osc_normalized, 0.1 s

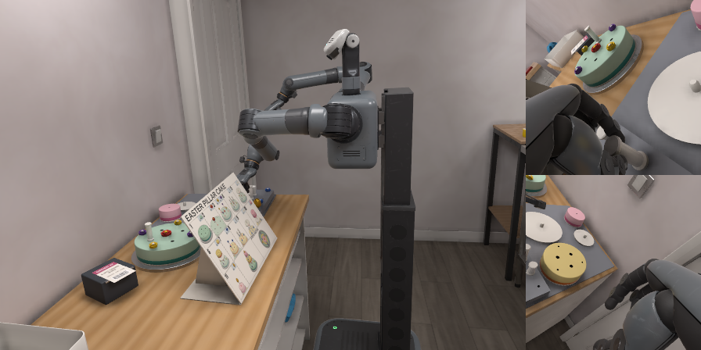R 458 -458 322, -1 0 -100, 90 43 -1, 22, tips 17 20 124, 26 73 125, 6 43 75, -13 40 67. L 512 -15 92, -2 10 -99, -41 -91 -8, 3, tips 15 -31 122, 25 -58 124, 6 -43 72, -13 -40 64. Base. Camera -22 1496 671, 26 -92 -29, -96 -25 -8

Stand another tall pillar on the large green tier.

[0.000, 0.000, 0.000, 0.000, 0.000, 0.000, 0.53, 0.000, 0.000, 0.000, 0.000, 0.000, 0.000, 0.000, 0.000, 0.000, 0.000, 0.000, 0.000, 0.000, 0.005, 0.010, 0.000, 0.000, 0.000, 1.00, 0.000, 0.000, 0.000, 0.000, 0.000, 0.000, 0.000, 0.000, 0.000, 0.000, 0.000, 0.000, 0.000, 0.000, 0.000]
